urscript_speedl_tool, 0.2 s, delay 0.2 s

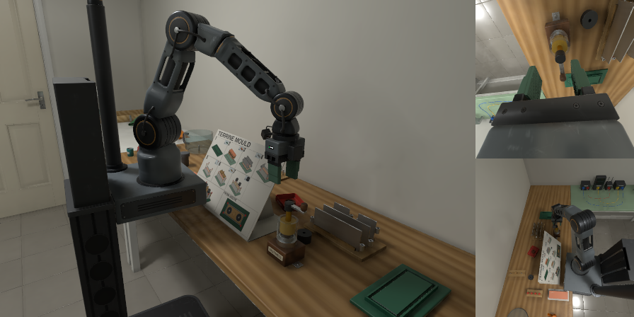R 128 296 759, 1 100 -1, 81 0 58, 52. Base. Camera 1364, 1 31 95, 100 -2 0

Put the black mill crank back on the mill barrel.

speedl(in_tool([0.024, -0.014, -0.012, -0.01, -0.02, 0.00]), a=5)
rq_move(1)
set_base([0.000, 0.000, 0.00])
